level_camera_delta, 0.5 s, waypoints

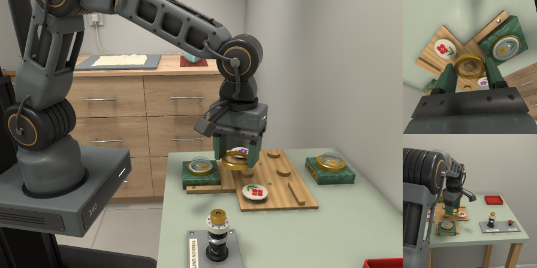R 68 282 507, 1 100 0, -88 1 47, 58. Base. Camera 356, 0 42 91, 100 0 0

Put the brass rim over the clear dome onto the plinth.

R429500525500500501492 B500500500
